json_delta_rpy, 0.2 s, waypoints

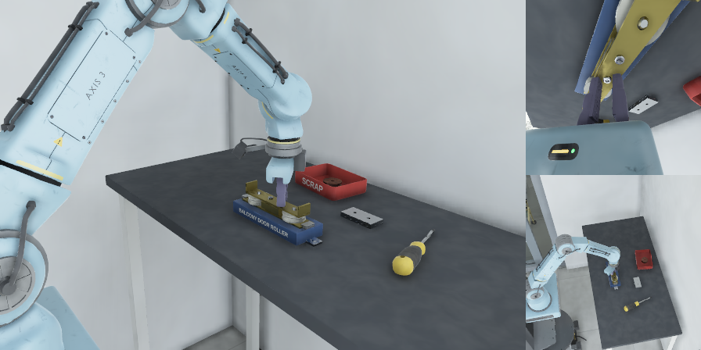R 591 67 62, 0 0 -100, 76 65 0, 17. Base. Camera 9 -577 412, 60 73 -33, 77 -63 1

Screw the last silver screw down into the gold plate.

{"arm": {"position": {"x": -3.4, "y": 2.3, "z": 0.0}, "rotation": {"roll": 0.0, "pitch": 0.0, "yaw": 27.0}}, "base": {"forward": -0.2, "left": 0.0, "turn_left": 0.0}}
